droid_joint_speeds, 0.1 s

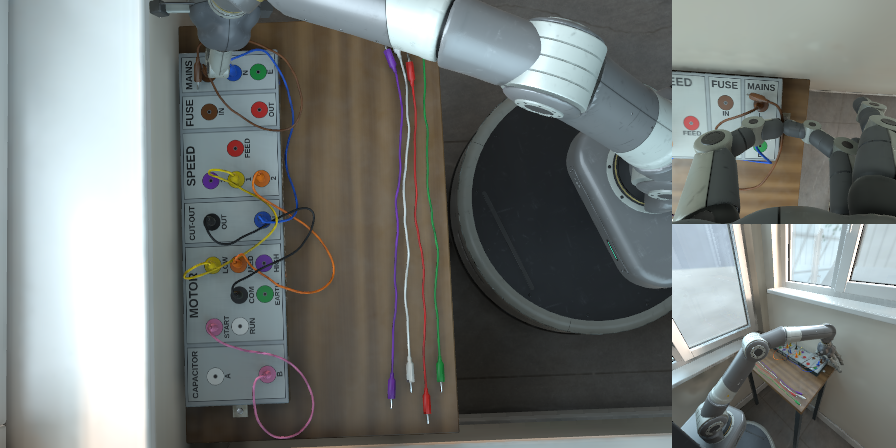R joints 34 36 -13 64 -9 77 43, 611 -472 102, 24 -14 -96, -39 -92 4, 0, tips 0 -12 159, 30 98 175, 0 8 161, -30 109 170. Torso joints 506. Base. Camera 614 12 1373, -4 -11 -99, -90 43 -1

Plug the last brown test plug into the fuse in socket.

[-0.10, -0.07, -0.17, -0.21, -0.17, 0.34, 0.34, 1.00, 0.000, 0.000, 0.000, 0.000, 0.000, 0.000, 0.000, 0.000, 0.000, 0.000, 0.000, 0.000, 0.000, 0.000, 0.000, 0.00]
